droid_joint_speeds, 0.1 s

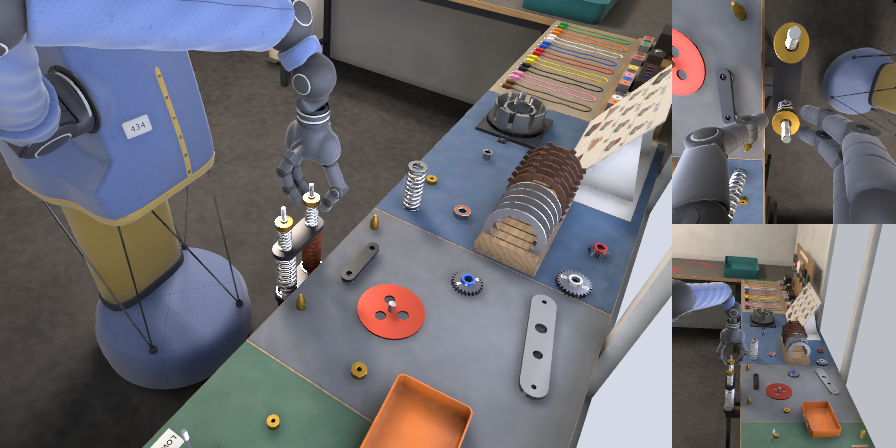R joints 136 22 -115 114 -67 36 1, 641 -22 131, 0 0 -100, -100 3 0, 41, tips 0 -32 177, 15 31 178, -15 31 178. Torso joints 459. Base. Camera 1089 -664 782, -38 63 -68, 84 54 3

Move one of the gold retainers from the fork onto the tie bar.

[0.00, 0.00, 0.00, 0.00, 0.00, 0.00, 0.00, 0.77, 0.000, 0.025, 0.000, 0.000, -0.025, 0.000, 0.000, -0.025, 0.000, 0.000, 0.000, 0.000, 0.00]
